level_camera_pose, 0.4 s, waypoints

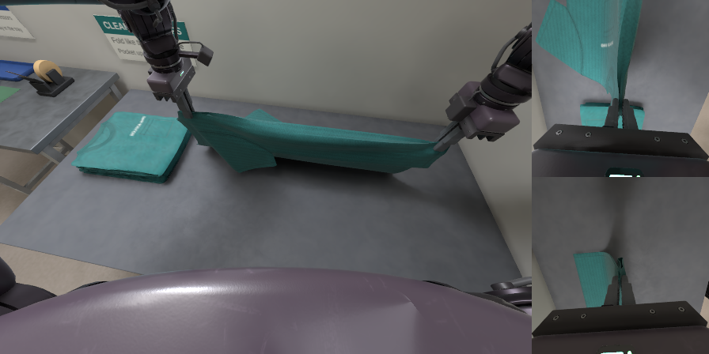R 406 332 303, 1 100 3, -18 3 -98, 4. L -203 329 414, 0 100 3, -19 3 -98, 6. Base. Head 0 57. Camera 567, 0 84 54, 100 0 0
R601583326501600503482503402004 L449582354500600503481503402006 B500500500 E500500

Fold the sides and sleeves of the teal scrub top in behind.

R600591319501600506482506402000 L448591347501600506481506402007
